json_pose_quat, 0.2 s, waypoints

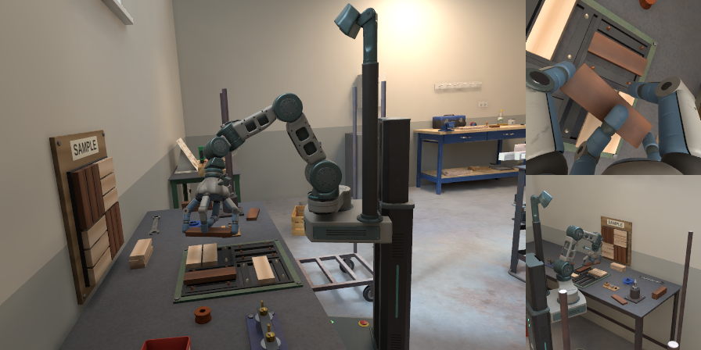R 448 401 117, 1 44 -90, 100 -3 0, 140, tips 0 -80 156, 41 0 158, 0 79 156, 13 0 136. Base. Camera 98 1352 467, 18 -97 -19, -98 -17 -6
{"arm": {"position": [0.448, 0.401, 0.117], "rotation": [0.159, -0.698, -0.679, -0.163], "gripper": 0.140, "thumb": [0.000, -0.080, 0.156], "index": [0.041, 0.000, 0.158], "middle": [0.000, 0.079, 0.156], "ring": [0.013, 0.000, 0.136]}, "base": [0.000, 0.000, 0.000]}

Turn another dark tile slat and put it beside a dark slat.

{"arm": {"position": [0.435, 0.451, 0.106], "rotation": [0.172, -0.642, -0.731, -0.154], "gripper": 0.125, "thumb": [0.000, -0.074, 0.157], "middle": [0.000, 0.071, 0.157]}}
